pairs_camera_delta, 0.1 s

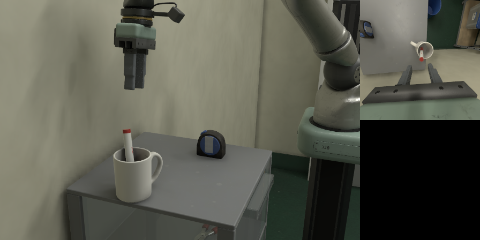R -96 -78 890, -6 99 16, -28 13 -95, 42. Camera 456, 0 -94 -33

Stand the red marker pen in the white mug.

position x=+0 y=-1 z=+0 rotation rx=+0.1 ry=+0.1 rz=-0.2
